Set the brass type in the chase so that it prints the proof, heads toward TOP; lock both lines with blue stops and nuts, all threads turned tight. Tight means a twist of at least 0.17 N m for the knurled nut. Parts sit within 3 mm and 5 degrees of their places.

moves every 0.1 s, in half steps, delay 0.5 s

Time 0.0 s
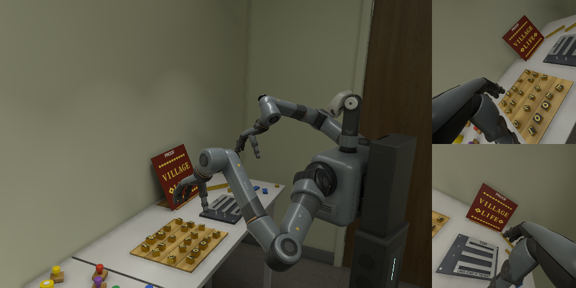C516 R536630674500600500429500570096t517487622i529606624m506607625r482607621e625598709 L481648570500600500571500429096t517513622i529394623m506393625r482393621e549656505

hold
R500496500 L500496500
R500488500e500488500 L500488500e500488500
R500478500e500478500 L500478500e502476499
R502468499e500466500 L502468499e502466499
R502460499e500460500 L502458499e498462501
R500448500e500454500 L500448500e494454502
R500448500e499454498 L500448500e494452502
R500454500e500456500 L501454502e497456499
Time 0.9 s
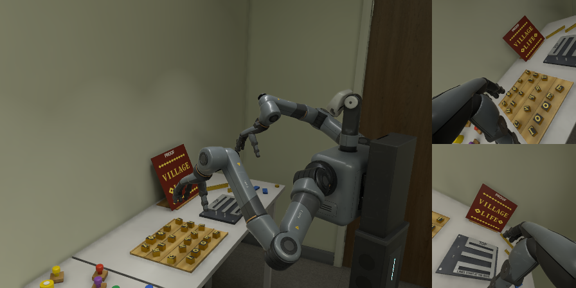C516 R536628674500600500429500570096t517487622i529606624m506607625r482607621e625597709 L481646570500600500571500429096t517513622i529394623m506393625r482393621e549655506

R500458500e500460500 L501458502e500460500
R500462500e501460502 L500462500e502460499
R500460500e500460500 L500460500e502460499
R501460502e501460502 L500462500e500462500
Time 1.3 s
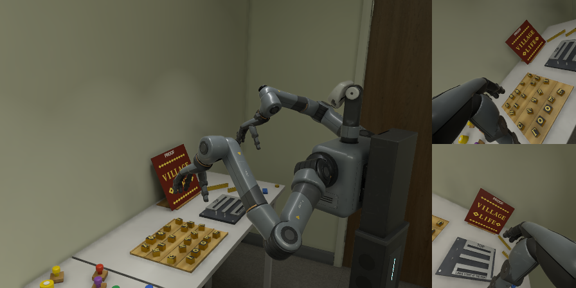C516 R536619674500600500429500570096t517487622i529606624m506607625r482607621e625589709 L481636570500600500571500429096t517513622i529394623m506393625r482393621e548646506

R500458500e500460500 L500460500e500460500
R502462499e500460500 L500462500e500462500
R502464499e500462500 L500462500e500462500
R500462500e500462500 L502460499e500462500
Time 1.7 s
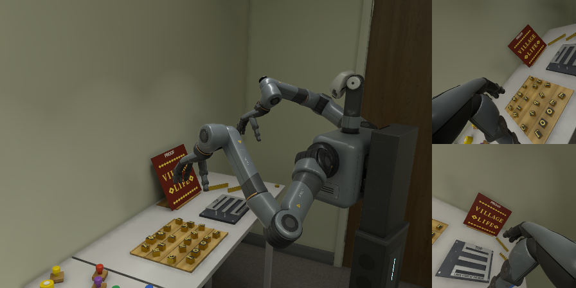C516 R536610673500600500429500570096t517487622i529606624m506607625r482607621e625580709 L481627570500600500571500429096t517513622i529394623m506393625r482393621e548637506

R500462500e500462500 L502462499e502462499
R500462500e500462500 L501462502e500462500
R500462500e500462500 L501462502e500462500
R500462500e500462500 L500462500e501462502
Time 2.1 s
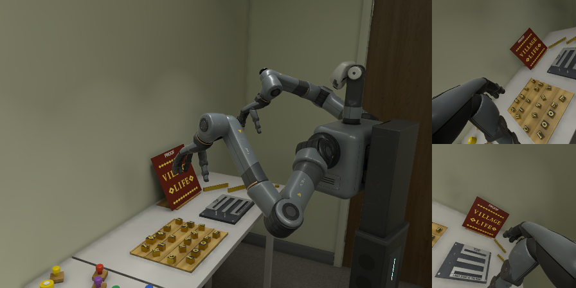C516 R537601673500600500429500570096t517487622i529606624m506607625r482607621e625571709 L481619570500600500571500429096t517513622i529394623m506393625r482393621e548628506

R500460500e500460500 L500462500e503460501
R501456502e500458500 L500456500e500458500
R501458502e500458500 L500458500e500458500
R502466499e501462502 L500466500e504462499
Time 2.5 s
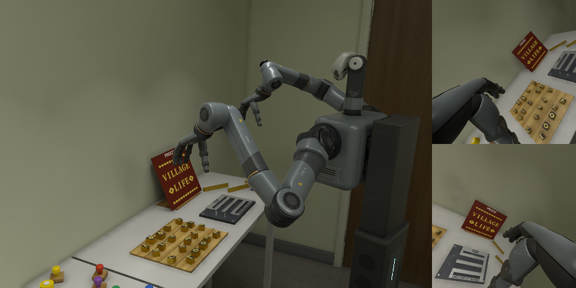C516 R536593673500600500429500570096t517487622i529606623m506607625r482607621e625563709 L481610570500600500571500429096t517513622i529394623m506393625r482393621e548620506

R502478499e501470502 L500478500e509470499
R500490500
L500496500
L500498500
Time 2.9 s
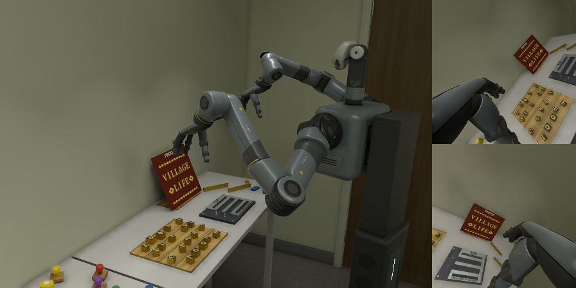C516 R536584674500600500429500570096t517487622i529606624m506607625r482607621e625554709 L481601570500600500571500429096t517513622i529394623m506393625r482393621e548611506

hold
hold
hold
R501500497498500501500
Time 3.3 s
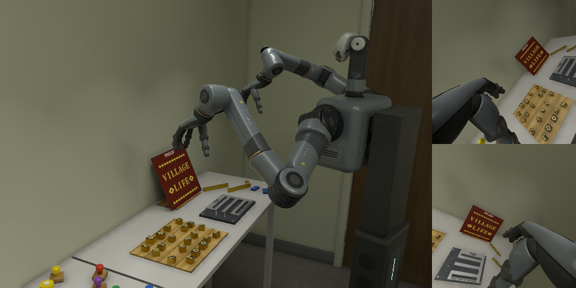C516 R537580673500600500429500570096t517487622i529606623m506607625r482607621e625548709 L481598570500600500571500429096t517513622i529394623m506393625r482393621e549605506

R500504493492500503500
R498508482483500504500
R497512471474502508500e507514507
R497514459462504511500e514516510
R496512447451506513500e516526513
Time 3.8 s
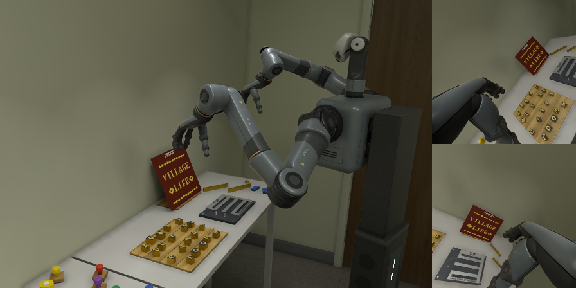C516 R536580674500600500429500570096t517487622i529606624m506607625r482607621e625548709 L481598570500600500571500429096t517513622i529394623m506393625r482393621e549605506

R499504438440510514500e520534515
R500494432427514513500e523540516
R500480428416518511500e526546517
R502464431405524509500e533548517
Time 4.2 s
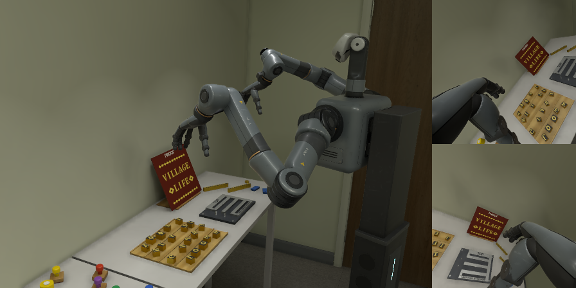C516 R536582669497599489429506570096t517487622i529606623m506607625r482607621e626550710 L481598570500600500571500429096t517513622i529394623m506393625r482393621e549605505

R504444442392530505500e539554515
R504424459384536499500e544560516
R500408486375540493500e547556512
R498400518367544486500e554554509
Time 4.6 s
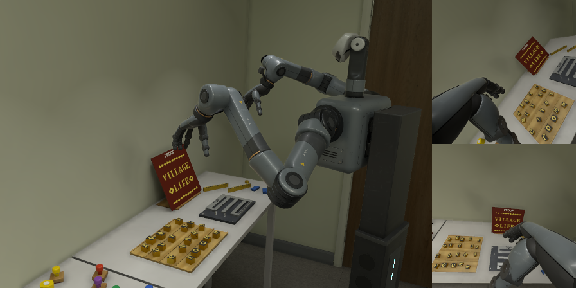C516 R535582655486584448432530568096t517487622i529606623m506607625r482607621e630557713 L481597570500600500571500429096t517513622i529394623m506393625r482393621e549605505

R495402557360546478500e559560506
R493412594354546473500e560560500
R493436630349546469500e565558497
R496468659348544467500e564556491
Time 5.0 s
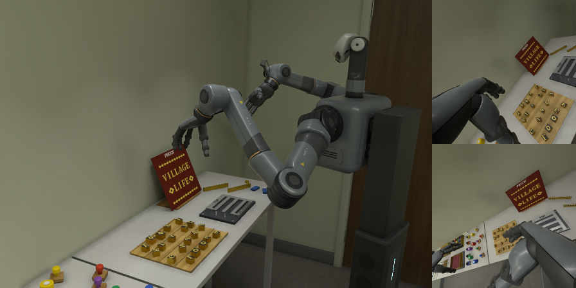C516 R535569640467526409444572541096t517487622i529606623m506607625r482607621e637568716 L481598570500600500571500429096t517513622i529394623m506393625r482393621e549605506

R501506678348544467500
R510544686348546467500
R522584680349548469500
R538618665355550470500
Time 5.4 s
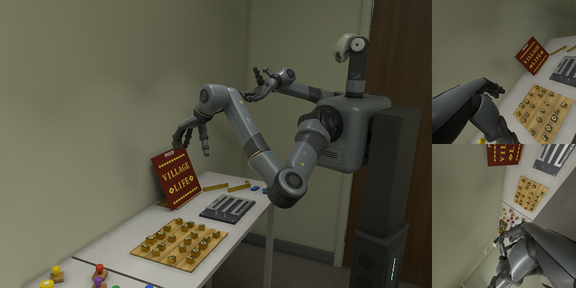C516 R532546652436451441460587470096t517487622i529606623m506607625r482607621e649579718 L481597570500600500571500429096t517513622i529394623m506393625r482393621e549605506

R553644643360552471500
R566662617368556473500
R581670588380560475500
R589666561390560475500e552512477
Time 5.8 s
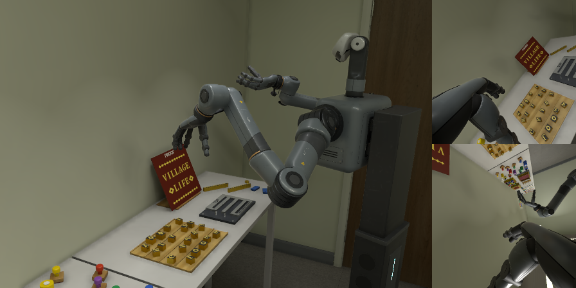C516 R532545691416454530456525414096t517487622i529606623m506607625r482607621e663589715 L481597570500600500571500429096t517513622i529394623m506393625r482393621e549605506

R593654538400560476500e545502482
R594634518412560477500e538498484
R590614505425558478500e532496486
R580592497436552480500e524494489
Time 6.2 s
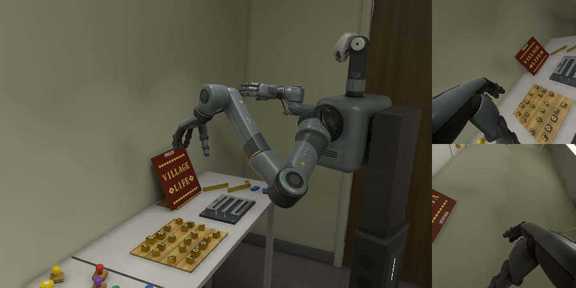C516 R542577724435531570425459448096t517487622i529606623m506607625r482607621e677594711 L481597570500600500571500429096t517513622i529394623m506393625r482393621e549605506

R570572494447548482500e519492492
R559554491458540485500e514492496
R547538490469532487500e511492498
R533526492479524490500
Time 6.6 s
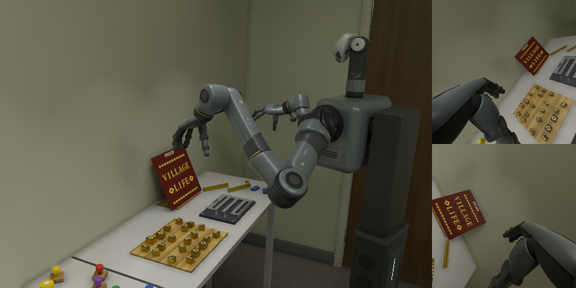C516 R563612732472585544410461519096t517487622i529606623m506607625r482607621e687596706 L481597570500600500571500429096t517513622i529394623m506393625r482393621e549605506

R520514494486516493500
R511508498492508496500
R503502501
hold
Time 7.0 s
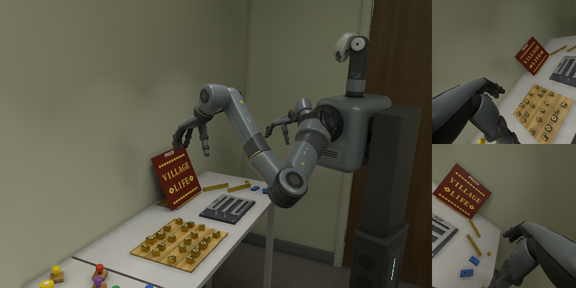C516 R579629730494599511421488560096t517487622i529606623m506607625r482607621e692594704 L481597570500600500571500429096t517513622i529394623m506393625r482393621e549605506

hold
B504500505
B516500519
R496500501 B531501539
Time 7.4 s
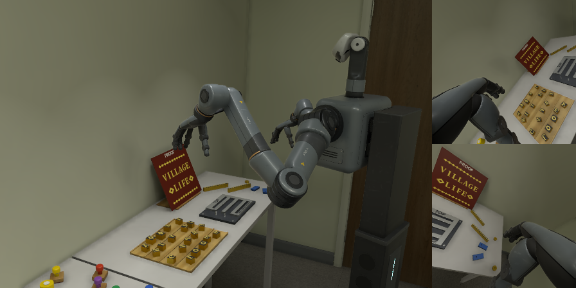C516 R584633729500600500429500570096t517487622i529606623m506607625r482607621e692594704 L481597570500600500571500429096t517513622i529394623m506393625r482393621e549605506

L491504504 B542502554
B545503557
B540502549
B528501533
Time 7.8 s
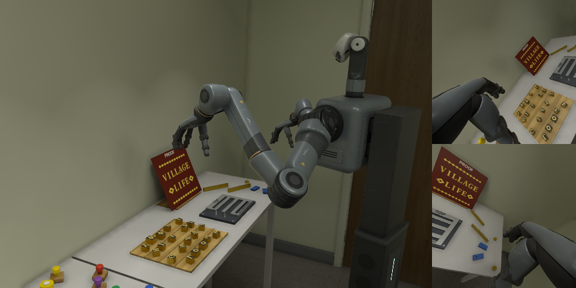C516 R583633729500600500428500570096t517487622i529606623m506607625r482607621e692594704 L481597569500600500571500430096t517513622i529394623m506393625r482393621e549605506

R512494493501500502500 B513500511
R517492495 L518492497 B506500490
B508500471
R504500505 L500498506 B516500453
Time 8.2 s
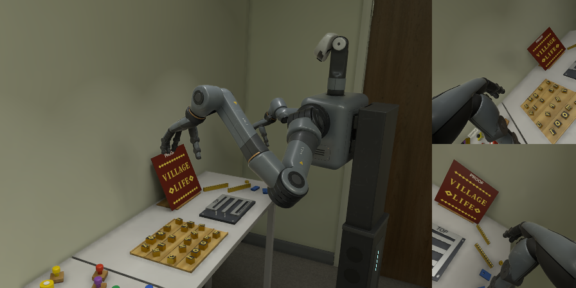C516 R547634732501600500418501558096t517487622i529606623m506607625r482607621e663594722 L471598558501600500581499442096t517513622i529394623m506393625r482393621e550605505

R493508510 B522499441
L486506512 B525499435
L495502507 B524499437
B521499445
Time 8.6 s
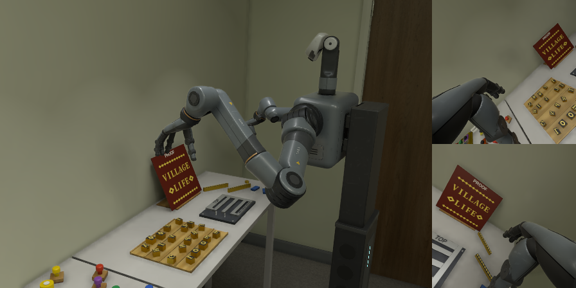C516 R541632732500600500417500556096t517487622i529606623m506607625r482607621e650594729 L469597557500600500583500444096t517513622i529394623m506393625r482393621e548605507

B515499458
B508500477
L499500493
R495496494 L498502491
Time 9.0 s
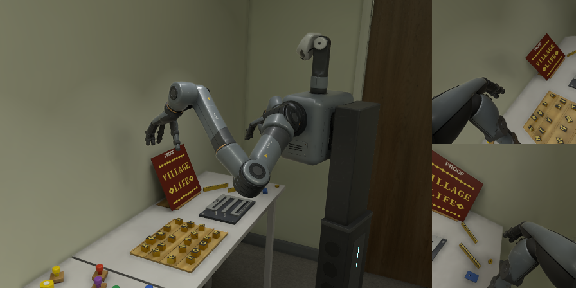C516 R555634750501600500428501569096t517487622i529606623m506607625r482607621e663594727 L453598590501600500572499430096t517513622i529394623m506393625r482393621e526605523

hold
hold
L501498502
R501502504
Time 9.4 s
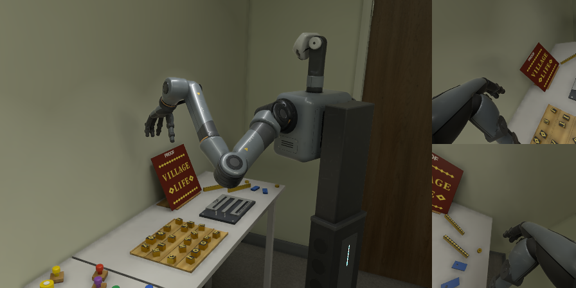C516 R568633759500600500436500577096t517487622i529606623m506607625r482607621e673594723 L449597611500600499564499423096t517513622i529394623m506393625r482393621e510605539

hold
hold
hold
hold
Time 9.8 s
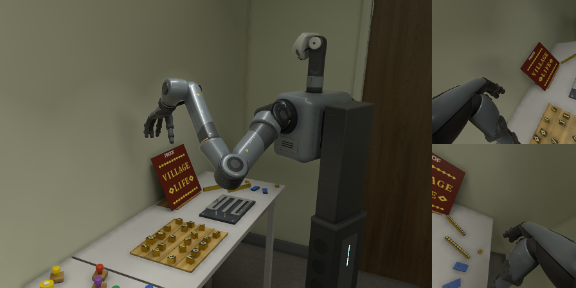C516 R566633757500600500435500576096t517487622i529606623m506607625r482607621e672594724 L449598609500600500564500423096t517513622i529394623m506393625r482393621e511605539

E493495
E475484
E458473
E454470
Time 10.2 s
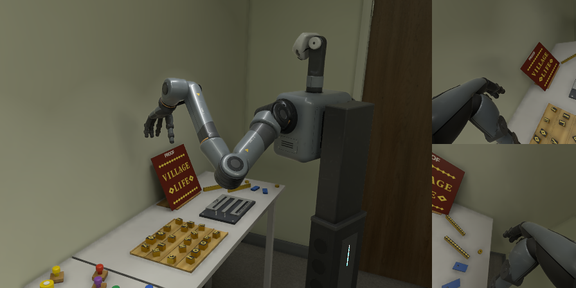C516 R566633758500600500435500576096t517487622i529606623m506607625r482607621e672594724 L449598609500600500564500423096t517513622i529394623m506393625r482393621e511605539

hold
hold
hold
hold
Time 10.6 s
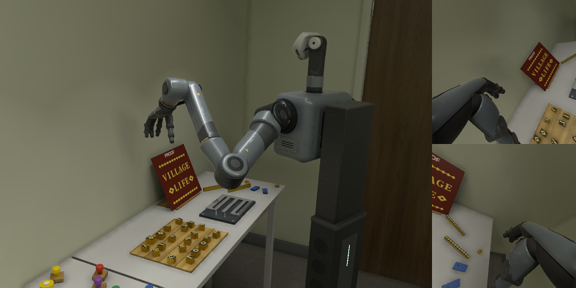C516 R566633758500600500435500576096t517487622i529606623m506607625r482607621e672594724 L449597609500600500564500423096t517513622i529394623m506393625r482393621e511605539

hold
hold
hold
hold
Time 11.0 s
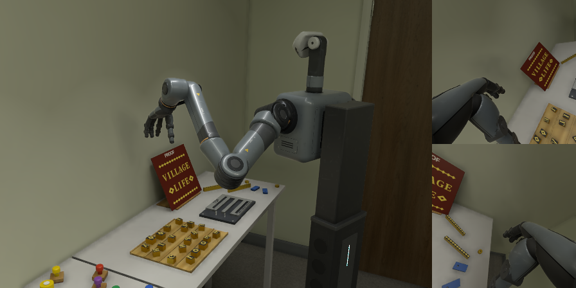C516 R566633758500600500436500576096t517487622i529606623m506607625r482607621e672594724 L449597609500600500564500423096t517513622i529394623m506393625r482393621e511605539

Rr500497501
Rr502477499
Rr505443481
Rr505439456
Rr503459450
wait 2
Rr500500494
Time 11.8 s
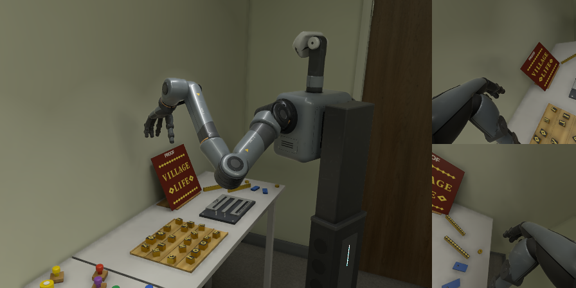C516 R566633758500600500436500576096t517487622i529606623m506607625r483593622e672594724 L449597609500600500564500423096t517513622i529394623m506393625r482393621e511605539

hold
Lm500510501r500504501
Lm500534493r502523499
Li500501500m500555472r505557482
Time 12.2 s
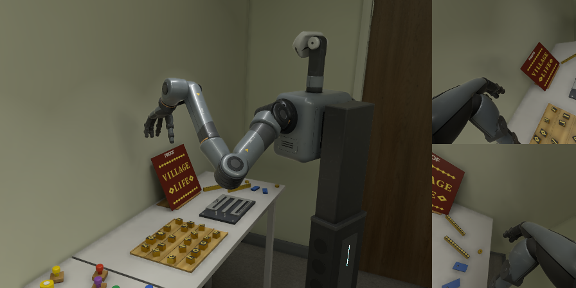C516 R566633758500600500436500576096t517487622i529606623m506607625r487540571e672594724 L449597609500600500564500423096t517513622i529394623m506393625r482393621e511605539

Lm500551457r505560457
Lm500529461r503541451
hold
Lm500503492
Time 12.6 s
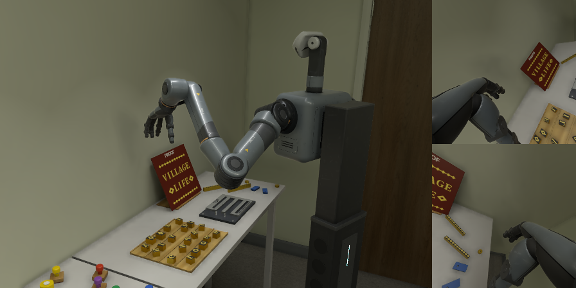C516 R566633758500600500436500576096t517487622i529606623m506607625r487540567e672594724 L449597609500600500564500423096t517513622i529394623m506398625r482395622e511605539

Lm500501495r500501494
R497504500t500504501i500497501m500496500 L500504500t500496501i499509501m500500496r500500495
R488518498t500509502i499491501m500491500 L498520499500494500500t500491502i499514502r500499496
R478536495500502500500t500511501i499489501m500488500 L495542496500488500500t500489501i499516501
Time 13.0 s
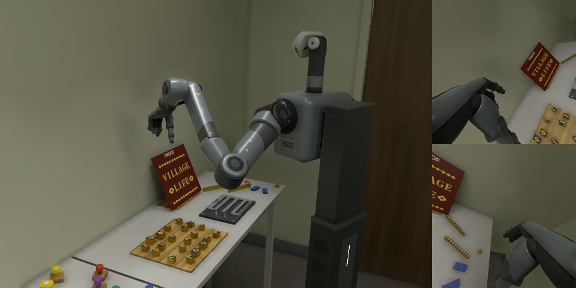C516 R566633758500600500436500576096t517487622i529606623m506607625r487540567e672594724 L449597609500600500564500423071t517513622i529395624m506455582r487460578e511605539

R464560493502504501500t500512501i499488500m500488500 L491572492502482501500t500488500i499513500
R452578491502504501500t500512500i499489500m500488500 L489592491502478501500t500488500i499511500
R444588489502504501500t500512500i499488500m500488500 L489604491502476501500t500487500i499512500
R442592488503504500500t500512500i499488500m500488500 L488608490502474501500t500486500i499512500
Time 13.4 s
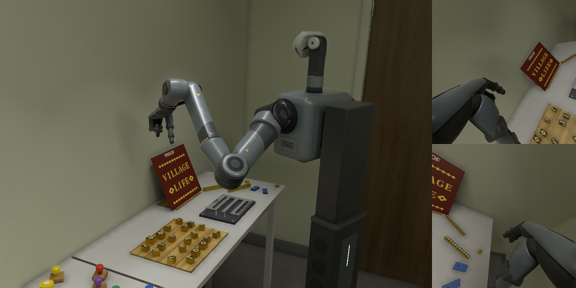C516 R566634758500600500436500576096t517489622i529604624m506605625r487540567e672594724 L449598609500600500565500424066t517511622i528400624m506456575r487460568e511605539

R442594488502504501500t500512500i499489500m500488500 L488610490502472501500t500488500i499512500
R442594488502504501500t500511500i499488500m500488500 L489610488500472500500t500490500i500505500
R441594490502504501500t500509500i499488500m500488500 L489610488502474501500t500492500i500505500
R444592489502504501500t500509500i499495500m500493500e438542484 L488610490500474503500t500496500i500501500
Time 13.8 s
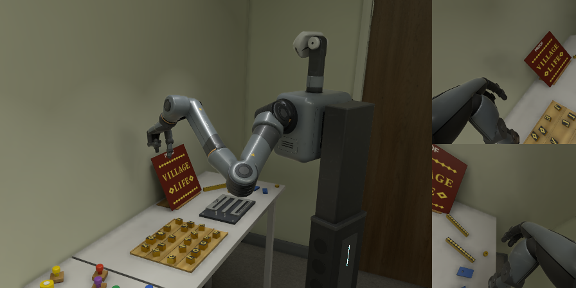C516 R557647756500600500438500578069t517504624i527589625m506590625r487540567e665604724 L447615607500600501575500434044t517496623i527417625m506456575r487460567e520611537

R448590490502504501500t500508500i500495500m500495500e442534482 L488610490500472503500t500495499i499512498m500500499r500500499
R458580494502504501500t500503500m500497500e450530479 L488606490502472501500t500499500i500501500m500501500r500500501
R475560495i500498500m500499500e467522483 L491602489502474501500t500496499i500504499m500501500r500501500
R491538498502502501500t500507498i500495499m500495499r500500498 L492590491499478502500t500499501i501495501m500500501r500500501
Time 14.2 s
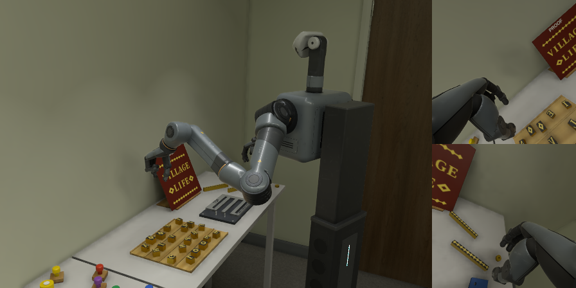C516 R545668754500600501440499580041t517517624i526574625m506575625r487540567e652617722 L445638605500600501587501450024t517482624i526429625m506456575r487460567e531618538

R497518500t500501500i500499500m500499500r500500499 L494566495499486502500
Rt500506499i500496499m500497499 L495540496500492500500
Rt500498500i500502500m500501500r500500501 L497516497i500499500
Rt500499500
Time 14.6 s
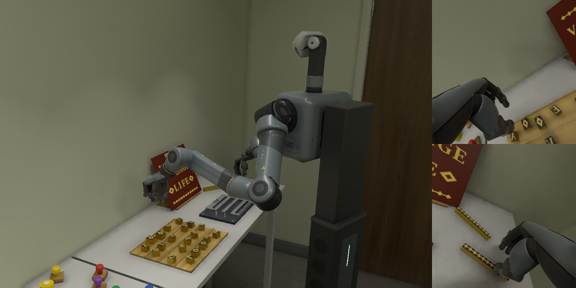C516 R534686752500600501442499582027t517525624i525568625m506568625r487540567e639625718 L442662603498600502595502468016t517478623i525435624m506456575r487460567e539625543

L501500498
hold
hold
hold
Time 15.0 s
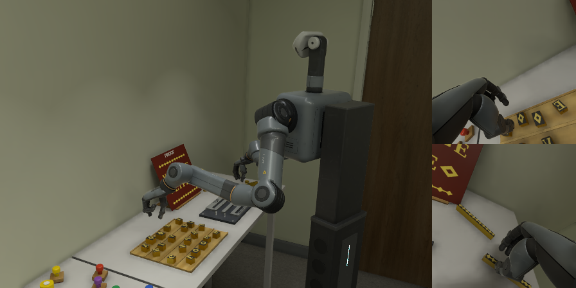C516 R533689752499600502443498582020t517528623i525565624m506566624r487540566e636627716 L441674602498600501597502477017t517477624i526431625m506456575r487460567e542631548

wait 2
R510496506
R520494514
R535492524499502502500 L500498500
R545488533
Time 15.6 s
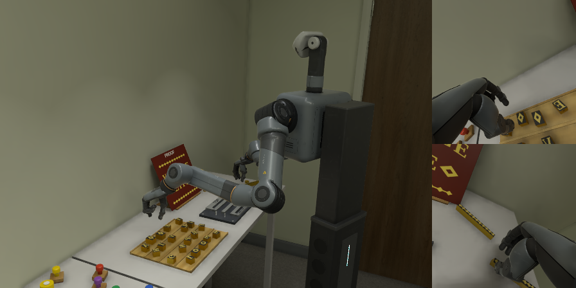C516 R533689752499600502443498582024t517527623i525567624m506567624r487540567e636627716 L441675601498600501597503477017t517477624i526431625m506456575r487460567e543631548

R553492537
R548498533
R533508523499502502500
R517514511
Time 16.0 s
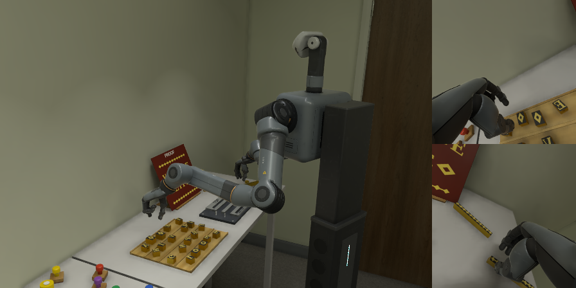C516 R536689754499600502443498582024t517527623i525567624m506567624r487540567e638626716 L441675601498600501597502477017t517477624i526431625m506456575r487460567e543631548

R505510504500500500500
hold
hold
hold
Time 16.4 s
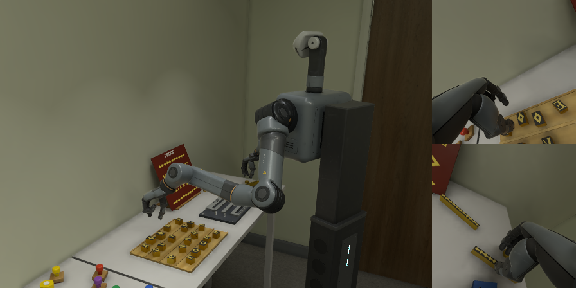C516 R547688761498600502444498583024t517527623i525567624m506567624r487540567e647623717 L441674601498600501597503477017t517477624i526431625m506456575r487460567e542631548

R502516504e495498503
R501532508500498500500
R501538508
R499538507500498500500
R502532504500498500500
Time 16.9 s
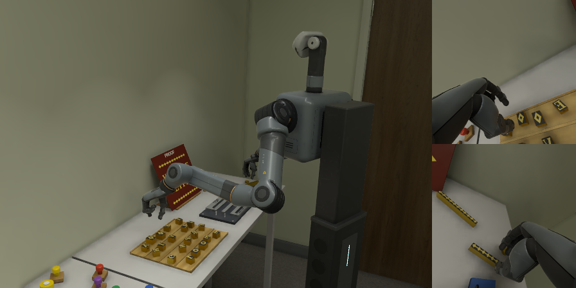C516 R548689762498600501444498583024t517527623i525567624m506567624r487540567e648623717 L441674601498600501597503477017t517477624i526431625m506456575r487460567e542631548

R500522500
R500512500
hold
hold
